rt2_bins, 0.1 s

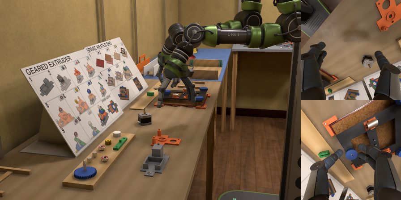R 472 -25 71, -9 4 -100, -93 35 10, 36, tips 0 -29 147, 12 25 147, -12 25 146. L 370 327 97, 0 0 -100, 71 71 0, 122, tips 0 70 146, 12 -69 147, -12 -69 147. Base. Camera 146 1482 444, 26 -93 -28, -97 -26 -2

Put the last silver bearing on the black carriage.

0 142 111 127 128 127 129 185 128 128 128 128 128 128 128 128 128 128 128 128 128 128 128 9 128 128 128 128 128 128 128 128 128 128 128 128
